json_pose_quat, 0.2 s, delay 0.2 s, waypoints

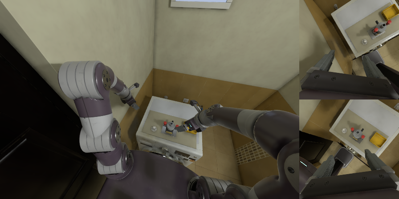R 319 -85 396, 21 30 -93, 74 -68 -5, 94. L 400 274 371, 36 -12 -92, -63 -76 -15, 87. Base. Camera -7 26 913, 64 21 -74, 31 -95 0
{"right": {"position": [0.319, -0.085, 0.396], "rotation": [0.098, -0.901, -0.390, -0.161], "gripper": 0.094}, "left": {"position": [0.400, 0.274, 0.371], "rotation": [0.009, -0.918, 0.346, -0.195], "gripper": 0.087}, "base": [0.000, 0.000, 0.000]}

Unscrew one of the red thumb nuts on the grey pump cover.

{"right": {"position": [0.319, -0.086, 0.396], "rotation": [0.099, -0.901, -0.390, -0.160]}, "left": {"position": [0.412, 0.223, 0.330], "rotation": [0.067, -0.711, 0.686, -0.144], "gripper": 0.078}}
